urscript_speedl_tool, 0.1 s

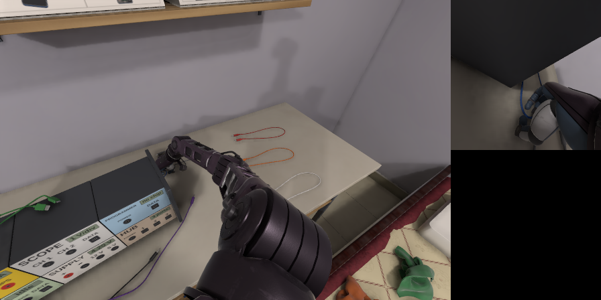R -261 640 500, -3 99 17, -98 1 -20, 6, tips 15 26 91, 15 53 92, 6 36 62, -8 34 55, -18 33 50. Base. Head -65 44. Camera 1439, 0 70 71, 100 0 0

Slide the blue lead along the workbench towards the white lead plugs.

speedl(in_tool([0.000, 0.000, 0.000, 0.00, 0.00, 0.00]), a=5)
rq_move(250)
set_thumb([0.000, 0.000, 0.000])
set_index([0.010, -0.021, 0.000])
set_middle([0.000, 0.000, 0.000])
set_ring([0.000, 0.000, 0.000])
set_little([0.000, 0.000, 0.000])
set_base([0.000, 0.000, 0.00])
set_head([0.00, 0.00])
